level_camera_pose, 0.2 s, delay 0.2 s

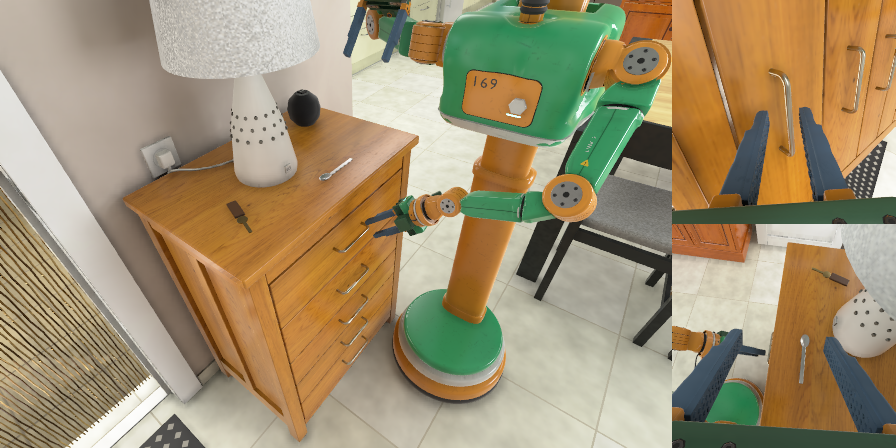R 52 230 789, -38 73 -57, -82 2 57, 80. L 66 615 683, -66 63 40, 50 77 -39, 29. Camera 736, -3 66 75, 100 5 0
R513558447462573443418502557080 L516654421434563540550577461029

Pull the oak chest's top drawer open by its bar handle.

L512660424
